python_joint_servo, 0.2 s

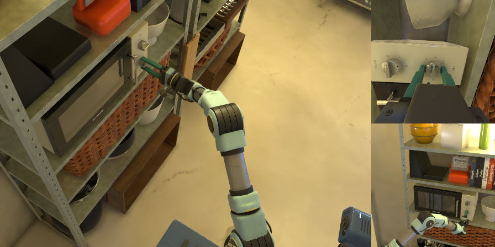R joints 39 52 -4 81 129 58 -51, 874 -554 59, 100 -2 -1, -1 3 -100, 39. Torso joints 719. Camera 294 304 1217, 20 -51 -84, -85 -52 11
arm.servo_j([0.685, 0.908, -0.070, 1.412, 2.258, 1.005, -0.895])
arm.gripper.move(0.039)
torso.move(0.719)

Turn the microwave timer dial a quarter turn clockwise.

arm.servo_j([0.688, 0.911, -0.067, 1.413, 2.266, 1.016, -0.903])
arm.gripper.move(0.052)
